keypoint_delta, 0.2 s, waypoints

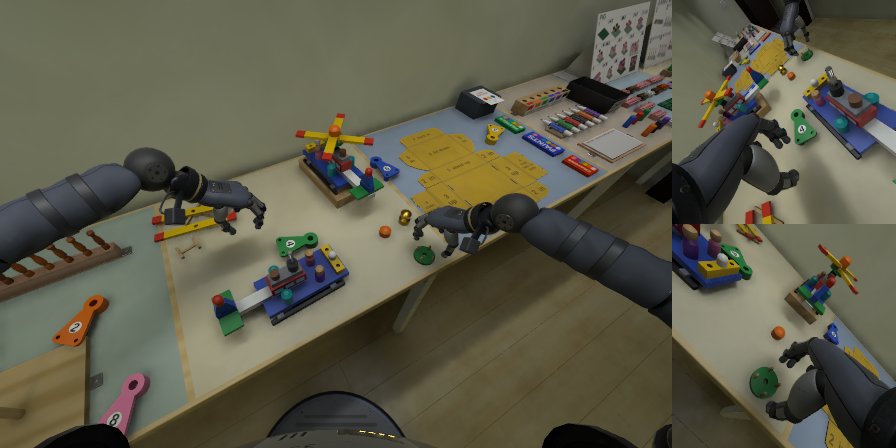R 243 570 391, 0 100 0, -67 0 74, 62, tips 15 8 124, 24 85 126, 6 85 126, -10 41 66, -21 40 59. L -213 499 391, 0 100 0, -91 1 -42, 42, tips 15 -19 124, 24 -75 125, 6 -75 125, -10 -40 66, -21 -39 59. Base. Head 0 52. Camera 622, 0 78 62, 100 0 0

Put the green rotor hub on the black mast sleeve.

R500500500504500497498500504t500500501i500500500m500500500r500500500l500500500 L458500508510500492490500509t500500500i500500500m500500500r500500499l500500500 B500500500 E500499
